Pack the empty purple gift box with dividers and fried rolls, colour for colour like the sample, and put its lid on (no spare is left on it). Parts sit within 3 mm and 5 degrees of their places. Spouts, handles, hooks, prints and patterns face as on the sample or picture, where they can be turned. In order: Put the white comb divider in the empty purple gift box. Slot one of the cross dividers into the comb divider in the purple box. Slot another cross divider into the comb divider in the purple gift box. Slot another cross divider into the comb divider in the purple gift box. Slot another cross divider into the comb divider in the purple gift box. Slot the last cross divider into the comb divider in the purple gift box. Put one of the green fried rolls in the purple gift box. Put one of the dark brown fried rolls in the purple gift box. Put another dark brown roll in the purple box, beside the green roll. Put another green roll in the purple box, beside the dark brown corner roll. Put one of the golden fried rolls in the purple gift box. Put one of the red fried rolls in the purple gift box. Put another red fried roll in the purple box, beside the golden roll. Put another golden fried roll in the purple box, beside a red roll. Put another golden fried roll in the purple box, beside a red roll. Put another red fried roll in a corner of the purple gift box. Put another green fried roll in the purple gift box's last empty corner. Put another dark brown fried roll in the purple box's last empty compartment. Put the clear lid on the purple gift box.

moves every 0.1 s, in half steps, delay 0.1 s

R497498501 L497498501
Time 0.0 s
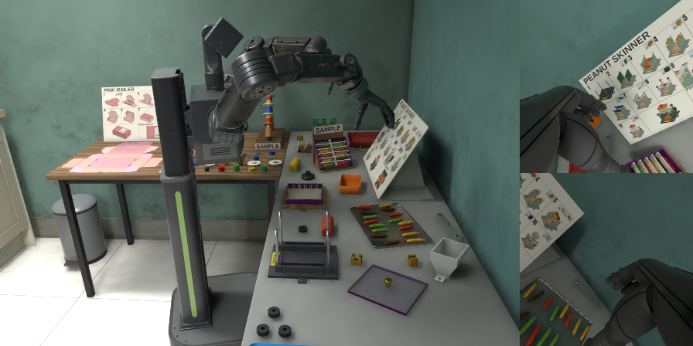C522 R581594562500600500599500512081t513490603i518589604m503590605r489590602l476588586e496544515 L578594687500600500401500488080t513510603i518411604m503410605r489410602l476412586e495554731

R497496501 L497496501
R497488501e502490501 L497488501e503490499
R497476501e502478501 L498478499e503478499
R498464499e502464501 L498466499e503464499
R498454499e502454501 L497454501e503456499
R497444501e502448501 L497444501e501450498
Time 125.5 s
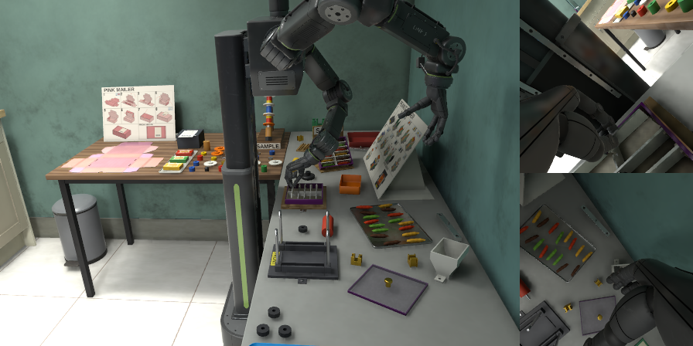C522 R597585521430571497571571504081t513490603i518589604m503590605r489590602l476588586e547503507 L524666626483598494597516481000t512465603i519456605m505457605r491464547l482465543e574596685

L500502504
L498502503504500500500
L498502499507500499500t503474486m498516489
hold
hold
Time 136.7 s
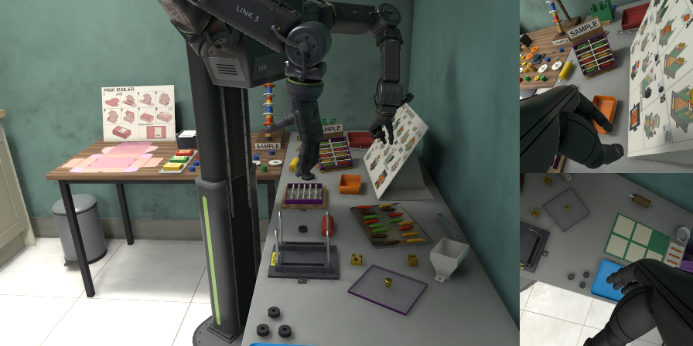C522 R505568442440571537561571463081t513490603i518589604m503590605r489590602l476588586e460486460 L604622601532595494542480411009t513476605i513445606m505464562r492466555l482467550e604526641

B497455421
B498456424
B498459429
B499462434
B499466440
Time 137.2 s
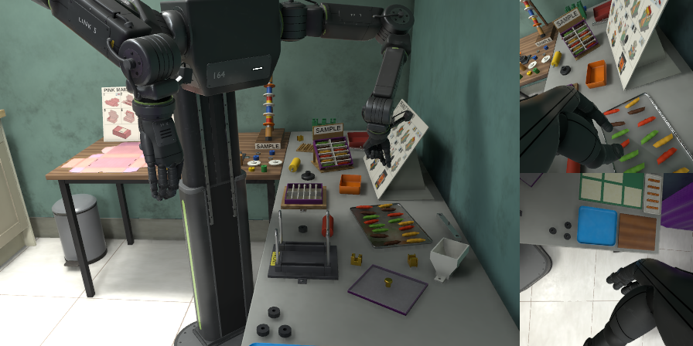C522 R443568425454571553547571447081t513490603i518589604m503590605r489590602l476588586e401486457 L586622548528595485513480403009t513476605i513445606m505464562r492466555l482467550e597526580

B499470447
B499475455
B500479464
B500484472
B500490482
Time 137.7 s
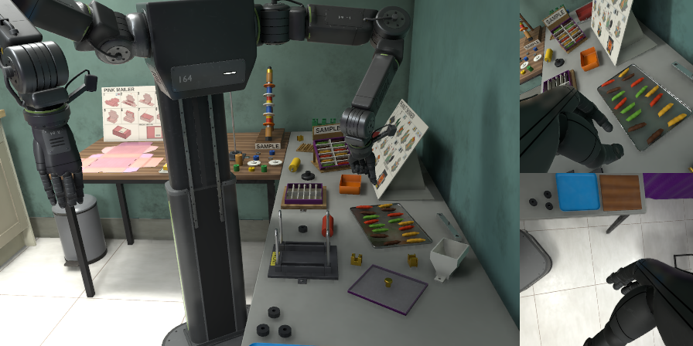C522 R413568425462571560538570440081t513490603i518589604m503590605r489590602l476588586e377486462 L572622525526595480499480402009t513476605i513445606m505464562r492466555l482467550e588526557

B500495491
hold
hold
hold
hold
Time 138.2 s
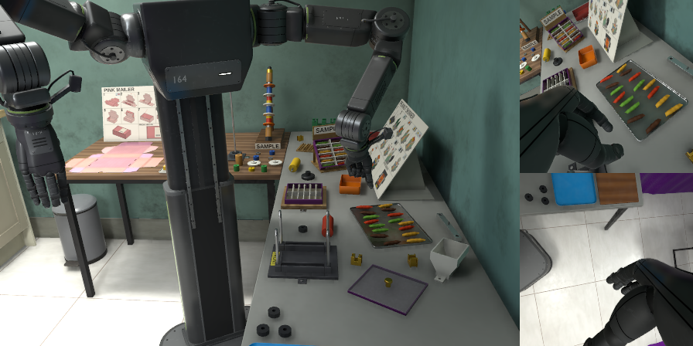C522 R408567425464571560537571439081t513490603i518589604m503590605r489590602l476588586e371486463 L570622521525595480496480402009t513476605i513445606m505464562r492466555l482467550e585526551

hold
L500504516
L505514532500498500500
L512526560
L518536579500496500500
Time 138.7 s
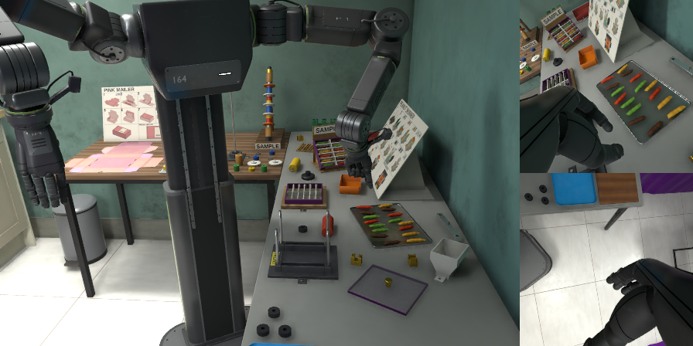C522 R408568425464571561537571440081t513490603i518589604m503590605r489590602l476588586e371486463 L570624524525595480497480402009t513476605i513445606m505464562r492466555l482467550e586527553

L520542596500496500500e497518571
L519544600500496500500e493522578
L521544601498496499500e490518575
L520542596498496499500e491508561
L516534578e492506543
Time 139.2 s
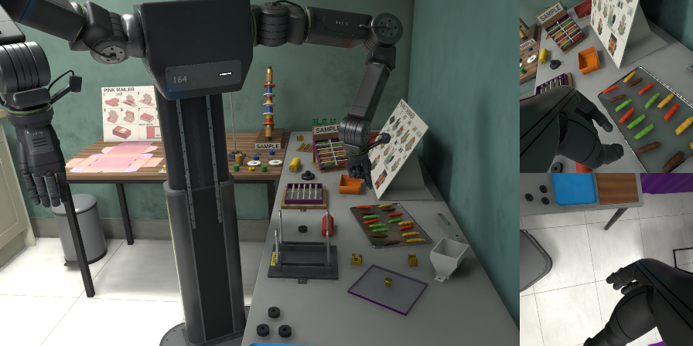C522 R408567426464571561537571439081t513490603i518589604m503590605r489590602l476588586e371486463 L575633545526595480500480402009t513476605i513445606m505464562r492466555l482467550e585530567

L512524557501498498500e494504527
L506512533e497502514
Le498502508
hold
hold
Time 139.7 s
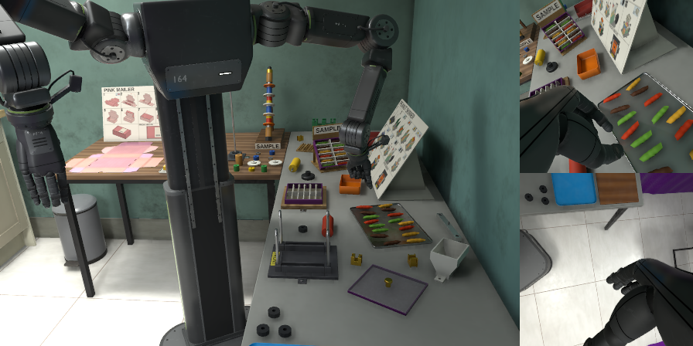C522 R408567425464571560537571439081t513490603i518589604m503590605r489590602l476588586e372486463 L577637554527594481501480402009t513476605i513445606m505464562r492466555l482467550e584531574

hold
hold
hold
L497500501
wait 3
L496510511503498502500
L495522525508498502500
L492542543515496502500
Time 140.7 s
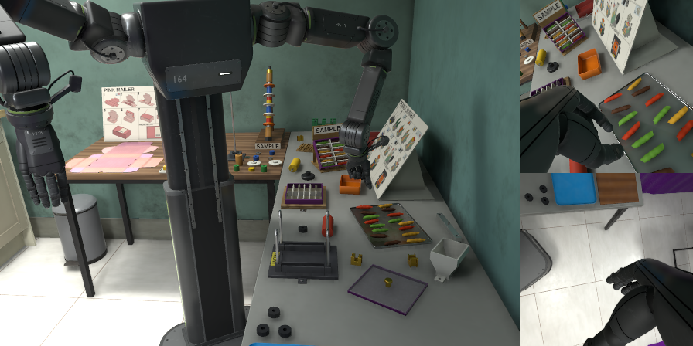C522 R408567425464571560537571439081t513490603i518589604m503590605r489590602l476588586e372486463 L577639555527595482501481402009t513476605i513445606m505464562r492466555l482467550e584531574

L491558557518494501500
L488574562521494500500
L488584562520494502500
L489592551517496503500
L493592537512496502500
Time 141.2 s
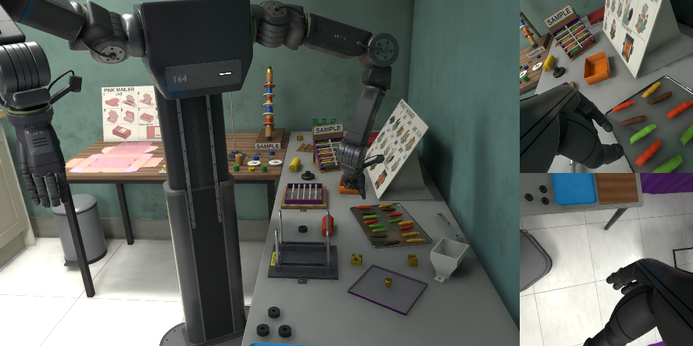C522 R408567425464571560537571439081t513490603i518589604m503590605r489590602l476588586e372486463 L575654568526596497506495400009t513476605i513445606m505464562r492466555l482467550e582541566

L494578522509498500500
L496556511
L497530505
L499512502
hold
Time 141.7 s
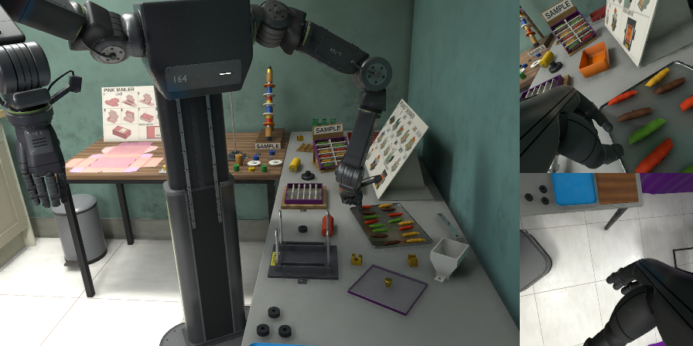C522 R408568425464571560537571439081t513490603i518589604m503590605r489590602l476588586e372486463 L575667572526597502507500400009t513476605i513445606m505464562r492466555l482467550e577555558

hold
hold
L510504503500498500500
L521510503500496500500
L529518505500494500500
L529522505500494500500
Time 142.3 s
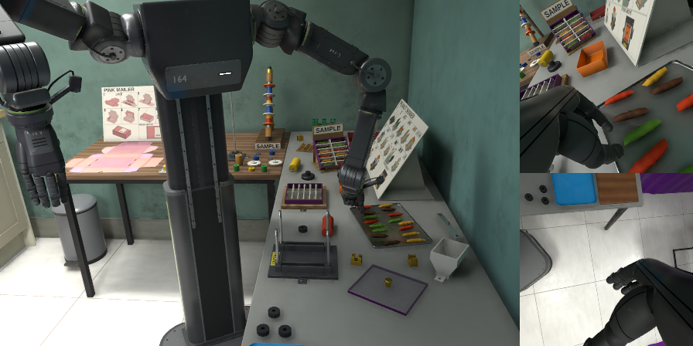C522 R408568425464571560537571439081t513490603i518589604m503590605r489590602l476588586e372486463 L577669572526597502508500400009t513476605i513445606m505464562r492466555l482467550e577556558

L519526504
L509524500
L502518501
L499508502
hold
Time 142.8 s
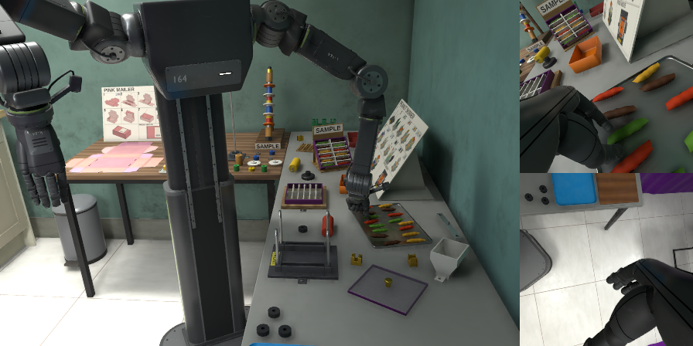C522 R408568425464571560537571439081t513490603i518589604m503590605r489590602l476588586e372486463 L580674572525597503510500401009t513476605i513445606m505464562r492466555l482467550e574560557

Lt500496500i500503500
Lt500494500i500505500
Lt500494500i500506500
Lt500494500i501506500
Lt500497500
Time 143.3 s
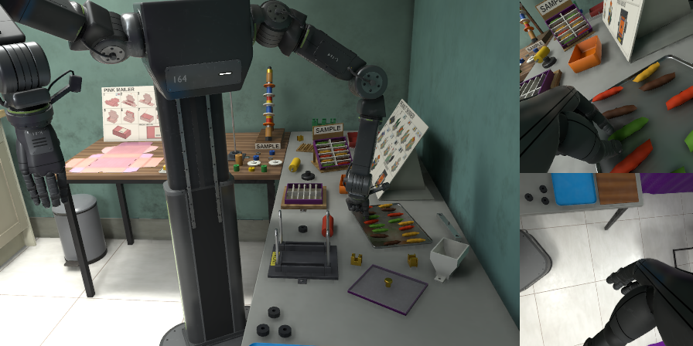C522 R408567425464571560537571439081t513490603i518589604m503590605r489590602l476588586e372486463 L580674572526597503510500401002t513471605i513450606m505464562r492466555l482467550e574560557

Lt500496498i500504498m500500499r500500499l500500499
Lt500496498i500504498m500500498r500500498l500500498
Lt501493498i501506498m500500497
Lr500500498l501500498
hold
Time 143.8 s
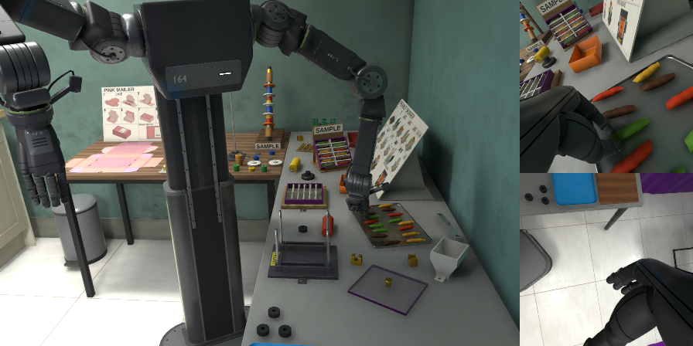C522 R408567425464571560537571440081t513490603i518589604m503590605r489590602l476588586e372486463 L580674572526597503510500401000t513470605i513451606m505463560r492466553l482467548e574560557

hold
hold
L499480502
L498456503
L493426512496492503500
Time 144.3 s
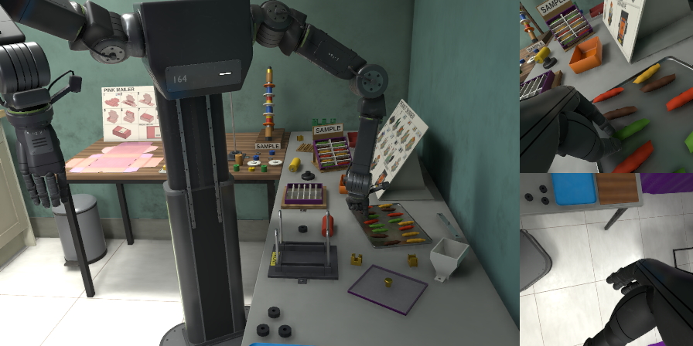C522 R408568425464571561537571440081t513490603i518589604m503590605r489590602l476588586e372486463 L580672572526597503510500401000t513469605i514452606m505463559r492466553l482467547e574559557

L486408524493484505500
L477414537491474509500
L468432549489466512500
L464454556488462514500
L465470558486460513500
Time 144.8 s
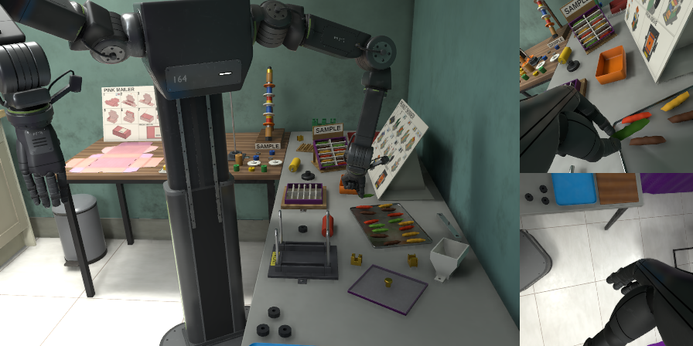C522 R408567425464571561537571440081t513490603i518589604m503590605r489590602l476588586e372486463 L576656579520598501526496404000t513469605i514452606m505463559r492466552l482467547e581543569

L463482557486460513500
L465490558486460513500
L463492557487460515500
L463494557487460515500
L463494557487460515500
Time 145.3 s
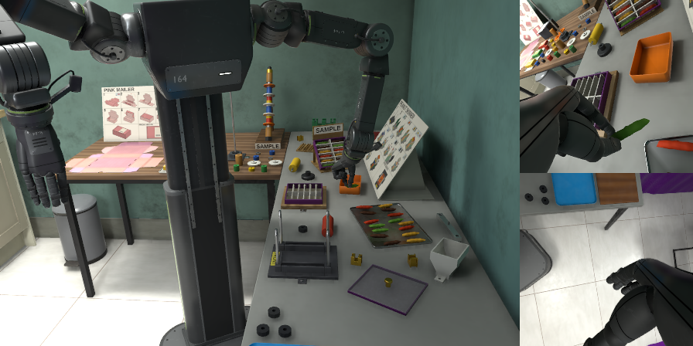C522 R408567425464571561537571440081t513490603i518589604m503590605r489590602l476588586e372486463 L567652591510599495555491417000t513469605i514452606m505463559r492466552l482467547e582535579

L465494558486460513500
L463492557486460513500
L463492557486460513500
L465494558488460514500
L465494558488460514500
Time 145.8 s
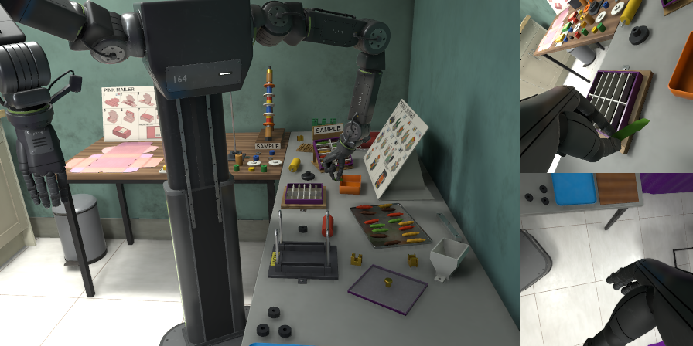C522 R408567425464571561537571439081t513490603i518589604m503590605r489590602l476588586e372486463 L559651603502599487578490439000t513469605i514452606m505463559r492466552l482467547e581532584

L463496557486460513500
L463496557484460512500
L464498556484458512500
L464500556484458512500
L464506556486460513500
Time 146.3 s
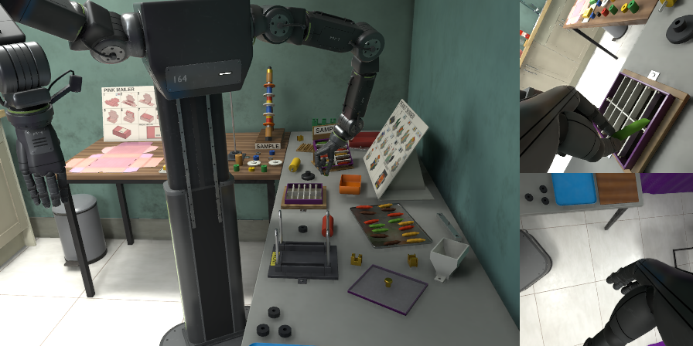C522 R408567425464571561537571439081t513490603i518589604m503590605r489590602l476588586e372486463 L552650616498597478594495466000t513469605i514452606m505463559r492466552l482467547e578536588

L465512554487462511500
L472522542489470508500
L480530528493480505500e464558514
L489524515
hold
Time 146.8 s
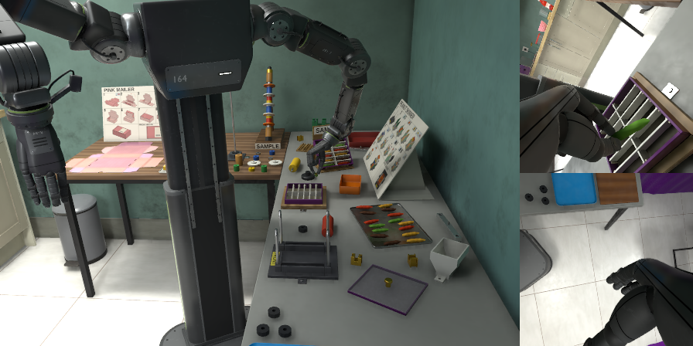C522 R408567426464571560537571439081t513490603i518589604m503590605r489590602l476588586e372486463 L546654625497595469599500490000t513469605i514452606m505463559r492466552l482467547e571549594

hold
hold
hold
L504512497503500499500
L507524495504502500500
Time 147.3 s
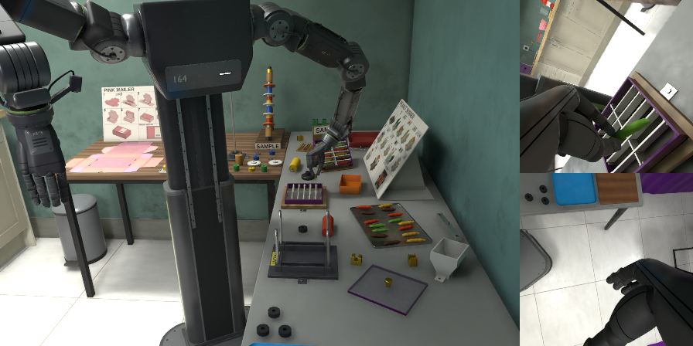C522 R408567425464571560537571439081t513490603i518589604m503590605r489590602l476588586e372486463 L545655625497595469600500490000t513469605i514452606m505463559r492466552l482467547e569551594

L511534492507502499500
L513536493507504499500
L509534496
L506532497
L500530500
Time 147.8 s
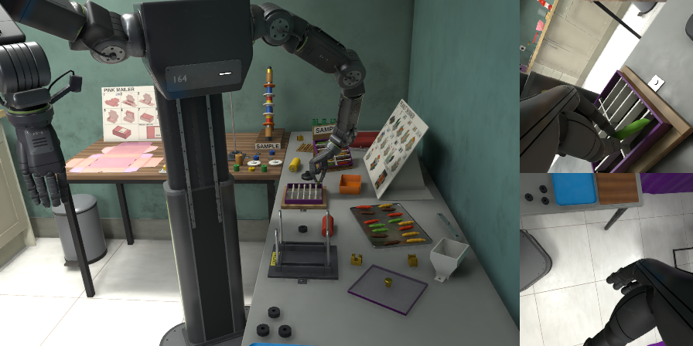C522 R408567425464571560537571439081t513490603i518589604m503590605r489590602l476588586e372486463 L548662624496596473599501488000t513469605i514452606m505463559r492466552l482467547e567556593

L497528501
L499520502
hold
hold
hold
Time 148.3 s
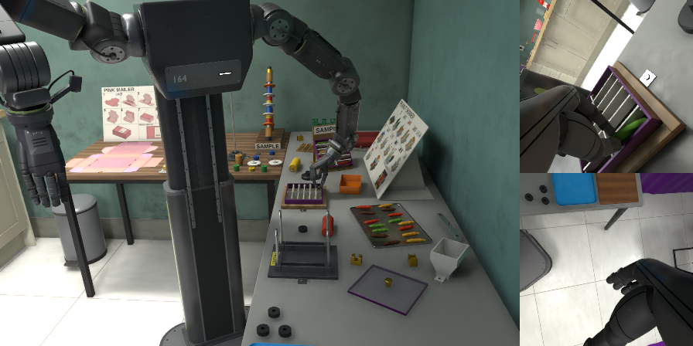C522 R408567425464571560537571439081t513490603i518589604m503590605r489590602l476588586e372486463 L548667624496596473599500488000t513469605i514452606m505463559r492466552l482467547e563562593

Lt501496499i500504499m500500499r500500499
Lt500499500i500501500r500500499
Lt500501500i500499500m500500501r500500501
Lt500501500i500499500m500500501r500500501
Lt500502500i500498500
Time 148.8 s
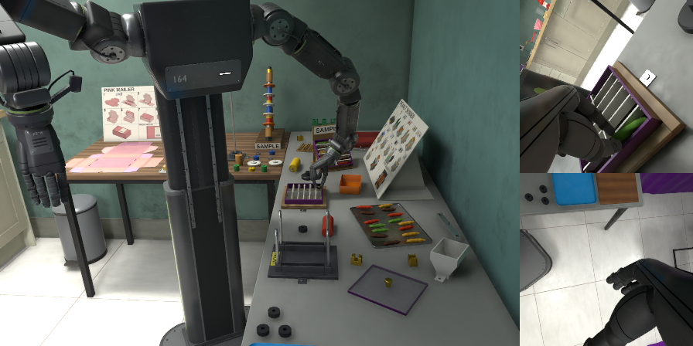C522 R408567425464571560537571439081t513490603i518589604m503590605r489590602l476588586e372486463 L548667624496596473599500488001t513471605i513450606m505463559r492466553l482467547e563562593

Lt500502500i500498500
Lt500505500i500495500
Lm500500501r500500501l500500501
Lm500500502r500500502
Li499499499l500500501
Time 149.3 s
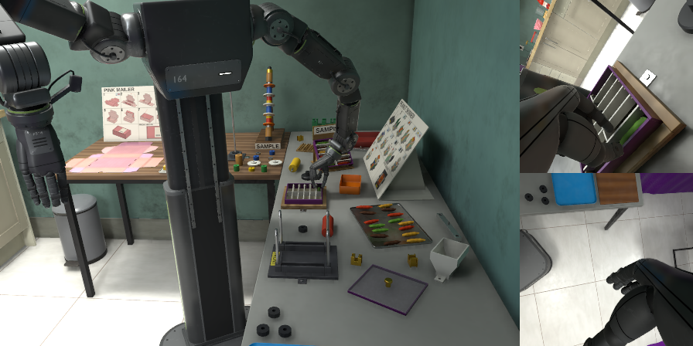C522 R408567425464571560537571439081t513490603i518589604m503590605r489590602l476588586e372486463 L548667624496596473599500488009t513476605i513445606m505463561r492466554l482467548e563562593

Ll500500501
Lm500500501r500500501l500500501
Ll500500501
Ll500500501
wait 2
L499478502
L501458498503504499500
L508444486505514496500
L515444474507528492500
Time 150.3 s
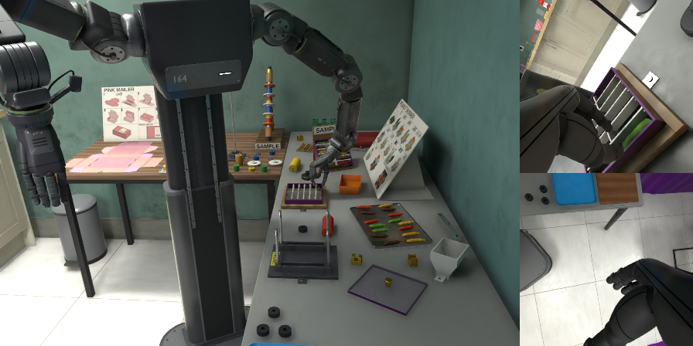C522 R408567425464571560537571439081t513490603i518589604m503590605r489590602l476588586e372486463 L548664624497596473599500488009t513476605i513445605m505463562r492466555l482467550e566558592

L520454465508538491500
L523468463509542489500
L524482461509542489500
L523488463510542487500
L523494463510544487500
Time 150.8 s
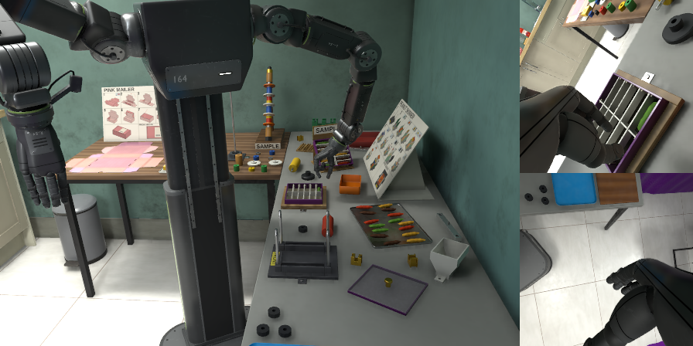C522 R408568425464571560537571440081t513490603i518589604m503590605r489590602l476588586e372486463 L553655616498598481591494459009t513476605i513445605m505463562r492466555l482467550e578540586

L523496463510544487500
L523498460507544488500e516486468
L524498461508542486500e514490467
L524500461508542486500e512492466
L524500461510542487500e509496471
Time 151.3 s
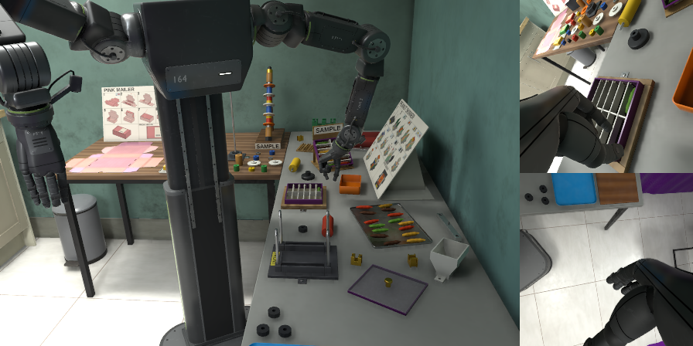C522 R408567425464571560537571439081t513490603i518589604m503590605r489590602l476588586e372486463 L558654609502599487574490433009t513476605i513445605m505463562r492466555l482467550e581537581

L524502461510544487500e505498482
L526502462509544484500e502500492
L526502462509544484500e499506497
L526500462509544484500e498508499
L526502462509544484500e496512503
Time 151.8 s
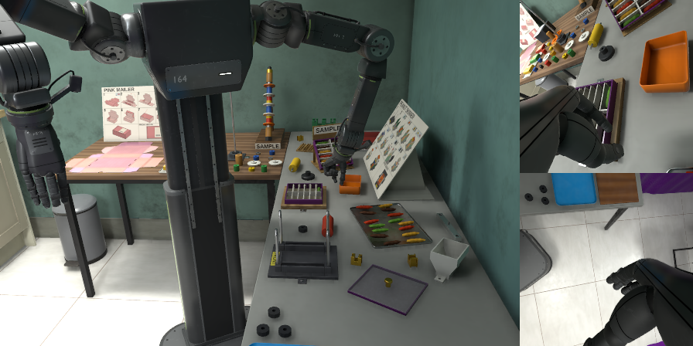C522 R408567425464571560537571439081t513490603i518589604m503590605r489590602l476588586e372486463 L563654600508599492547489413009t513476605i513445605m505463562r492466555l482467550e582536577

L526502462508544486500e497516498
L524504461508542486500e495524493
L523508460508542486500
L522514462511542485500
L522520464510544487500
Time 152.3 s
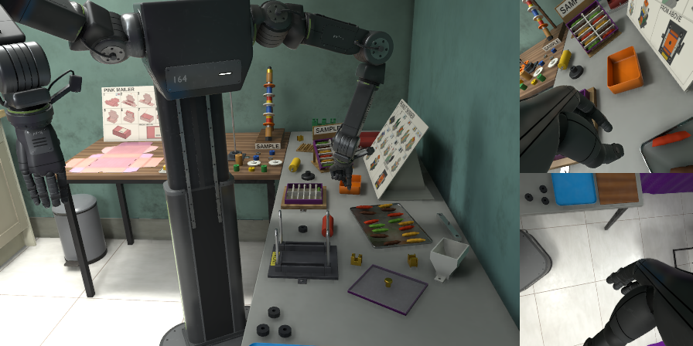C522 R408567425464571560537571439081t513490603i518589604m503590605r489590602l476588586e372486463 L569655591517598495515492401009t513476605i513445605m505463562r492466555l482467550e581540576

L522534464510544487500
L520548465508540486500
L515556474506530490500
L509554484504518493500
L502538497
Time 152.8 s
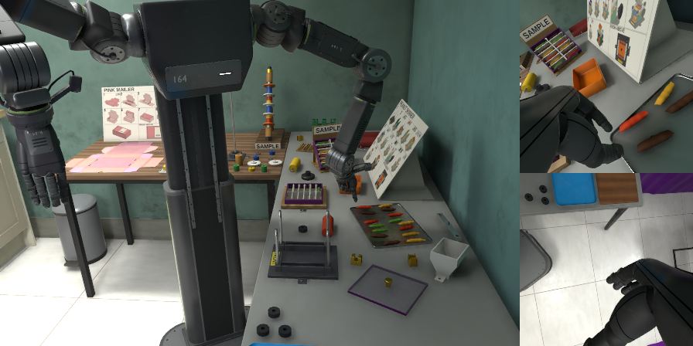C522 R408567425464571560537571439081t513490603i518589604m503590605r489590602l476588586e372486463 L574663583525597495484499401009t513476605i513445605m505463562r492466555l482467550e578551567

hold
L499504502
hold
hold
L510504499
L520510497499502502500
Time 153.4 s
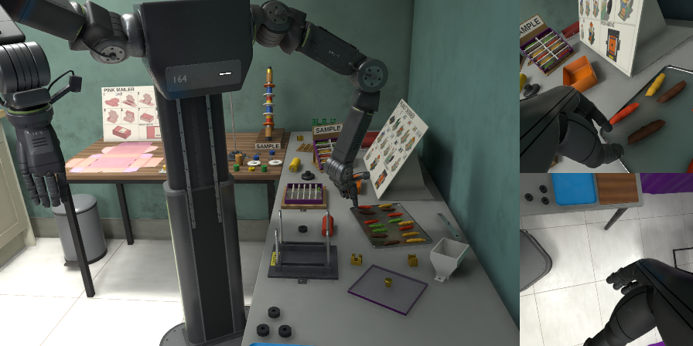C522 R408567425464571560537571439081t513490603i518589604m503590605r489590602l476588586e372486463 L574668582526597495481500402009t513476605i513445605m505463562r492466555l482467550e576556565

L526518494
L524522495
L518524496
L507524499
L502516501
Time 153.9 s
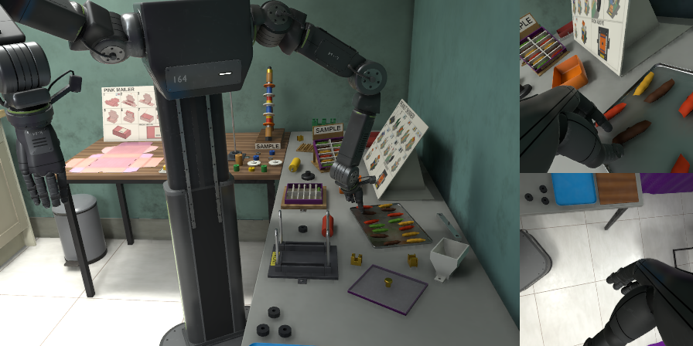C522 R408567425464571560537571439081t513490603i518589604m503590605r489590602l476588586e372486463 L579672581525597495480500402009t513476605i513445605m505463562r492466555l482467550e574559563

L499508502
hold
Lt500495499i500501500
Lt500493499i500503500
hold
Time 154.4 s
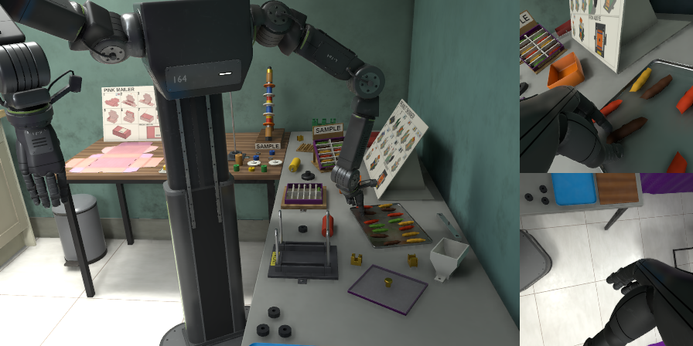C522 R408567425464571560537571439081t513490603i518589604m503590605r489590602l476588586e372486463 L579674581525597495480500402006t513474605i513446605m505463562r492466555l482467550e574560563

Lt500496500i500504500
Lt500497500i501504500
Lt500499500i500501500
Lt500498499i500502499m500500499r500500499
Lm500500498r500500498l501500498
